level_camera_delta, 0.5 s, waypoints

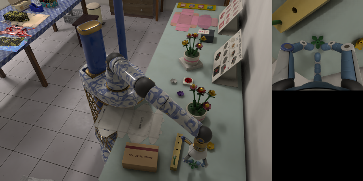R 255 1041 511, 0 100 1, 97 0 23, 23, tips 0 -20 133, 17 10 133, -17 10 133. Base. Camera 1085, -3 70 71, 100 5 0

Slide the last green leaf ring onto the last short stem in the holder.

R499535500499500500501t500500500i500500500m500500500 B500500500
